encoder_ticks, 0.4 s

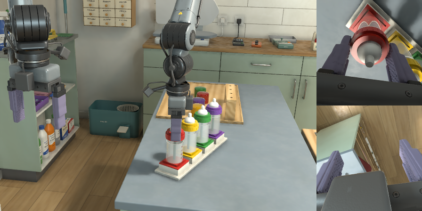R joints 1 1 30 114 0 -116 40, 369 -436 282, 0 0 -100, -94 -35 0, 94. L joints 76 -8 -130 64 -50 2 -158, 447 -24 133, 1 0 -100, -57 82 0, 57. Torso joints 719. Base. Camera 1056 -884 605, -58 74 -35, 78 63 2
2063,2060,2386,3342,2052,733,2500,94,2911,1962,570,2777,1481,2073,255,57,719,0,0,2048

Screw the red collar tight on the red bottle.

2063,2060,2386,3342,2052,733,2500,94,2911,1962,569,2776,1483,2078,247,68,719,0,0,2048
